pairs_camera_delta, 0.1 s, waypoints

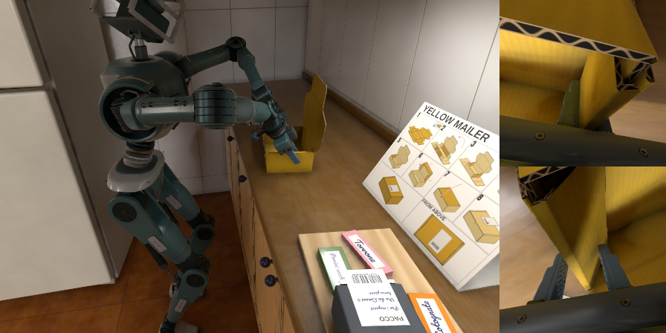R 156 -38 1067, 53 59 61, -2 -70 71, 40. L 157 -117 1275, 52 74 42, -1 -49 87, 9. Base. Camera 552, -2 -87 -49

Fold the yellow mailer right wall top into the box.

R: position x=+2 y=+18 z=+17 rotation rx=-14.5 ry=+0.3 rz=+0.9 grip=-1 | L: position x=+1 y=+1 z=+1 rotation rx=-0.4 ry=+0.3 rz=-0.5 grip=-5 | base forward=+0 left=+0 turn_left=+0.0
